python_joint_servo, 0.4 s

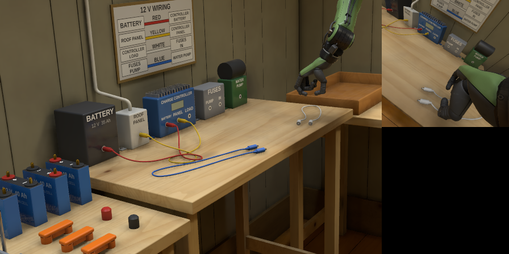R joints -58 85 141 -64 118, 276 -323 88, 0 15 -99, 83 -56 -8, 13, tips 17 27 106, 17 67 108, 7 44 74, -10 40 66. Torso joints 786. Base. Camera 774 1540 530, -4 -96 -27, -100 6 -6
arm.servo_j([-1.013, 1.479, 2.469, -1.119, 2.057])
arm.gripper.move(0.013)
arm.move_thumb(0.017, 0.027, 0.106)
arm.move_index(0.017, 0.067, 0.108)
arm.move_middle(0.007, 0.044, 0.074)
arm.move_ring(-0.010, 0.040, 0.066)
torso.move(0.786)
base.move(0.000, 0.000, 0.000)

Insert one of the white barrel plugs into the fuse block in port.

arm.servo_j([-0.903, 1.299, 2.278, -0.868, 1.713])
arm.move_thumb(0.017, 0.028, 0.107)
arm.move_index(0.017, 0.066, 0.108)
